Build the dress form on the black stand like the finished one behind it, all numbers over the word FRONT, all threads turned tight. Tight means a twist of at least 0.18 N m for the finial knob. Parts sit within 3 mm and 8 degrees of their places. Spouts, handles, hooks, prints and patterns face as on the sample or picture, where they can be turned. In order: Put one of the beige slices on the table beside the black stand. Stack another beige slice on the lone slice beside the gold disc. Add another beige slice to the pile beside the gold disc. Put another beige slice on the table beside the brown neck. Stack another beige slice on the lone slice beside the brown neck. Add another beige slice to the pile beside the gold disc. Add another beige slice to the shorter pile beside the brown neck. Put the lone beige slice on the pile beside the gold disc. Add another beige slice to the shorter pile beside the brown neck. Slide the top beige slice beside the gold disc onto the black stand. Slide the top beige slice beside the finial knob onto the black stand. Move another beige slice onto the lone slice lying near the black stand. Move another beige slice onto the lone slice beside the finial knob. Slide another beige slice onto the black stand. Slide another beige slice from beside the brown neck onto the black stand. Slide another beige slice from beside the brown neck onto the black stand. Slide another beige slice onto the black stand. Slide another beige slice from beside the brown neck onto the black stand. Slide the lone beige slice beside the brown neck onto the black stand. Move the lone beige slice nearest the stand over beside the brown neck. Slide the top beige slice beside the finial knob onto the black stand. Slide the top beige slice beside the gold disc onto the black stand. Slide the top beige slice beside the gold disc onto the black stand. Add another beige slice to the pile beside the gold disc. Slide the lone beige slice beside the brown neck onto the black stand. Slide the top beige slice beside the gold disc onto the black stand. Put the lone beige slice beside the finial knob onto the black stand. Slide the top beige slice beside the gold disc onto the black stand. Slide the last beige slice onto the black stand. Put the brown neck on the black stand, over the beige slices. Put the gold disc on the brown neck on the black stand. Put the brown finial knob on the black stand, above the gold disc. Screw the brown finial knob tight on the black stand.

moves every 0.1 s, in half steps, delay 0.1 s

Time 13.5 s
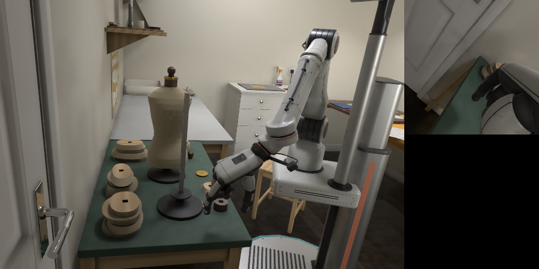C518 R530626450493599507404495473069t521505677i521628678m509562605r486557594l470555585e609499528

R483488506503500499500
R461478513505500498500
R435466520506500496500
R418456525508498496500
R408450528510498497500
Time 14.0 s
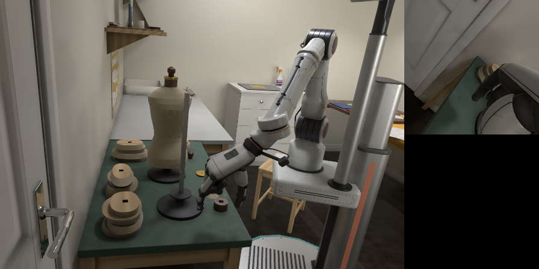C518 R523622452495599510404498473069t521505677i521628678m509562605r486557594l470555585e607499528

R408450528510498495500
R408450528508498495500
R410450530508498496500
R409450532510498497500
R412452531510498497500
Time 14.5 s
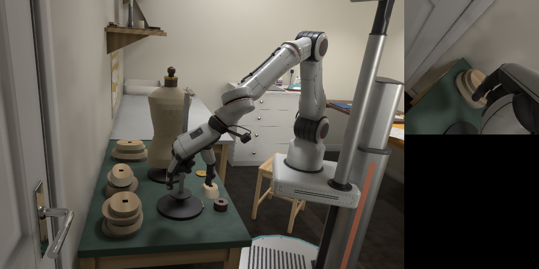C518 R498609460500598518404505471069t521505677i521628678m509562605r486557594l470555585e598502527

R412452531508496496500
R412452535506496496500
R412452540506496496500
R415456545506496496500
R419462555503494497500
